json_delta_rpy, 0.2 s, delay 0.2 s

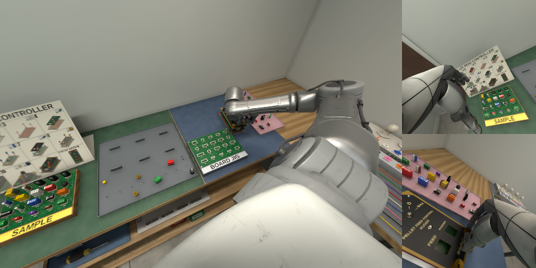R 419 -615 58, 0 0 -100, -42 -91 0, 3, tips 17 36 122, 20 64 123, 7 47 72, -11 44 64. L 579 345 417, 0 0 -100, -100 0 0, 104, tips 9 10 133, 25 -112 135, 6 -113 135, -11 -113 131. Base. Head -39 48. Camera 115 -50 639, 51 -42 -75, -63 -77 0

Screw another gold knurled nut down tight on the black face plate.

{"right": {"thumb": {"thumb_x": -2.0, "thumb_y": -18.1, "thumb_z": 6.9}, "index": {"index_x": -2.3, "index_y": 15.5, "index_z": 9.0}, "middle": {"middle_x": 0.0, "middle_y": 0.0, "middle_z": 1.1}, "ring": {"ring_x": 0.0, "ring_y": -0.2, "ring_z": 1.0}}}
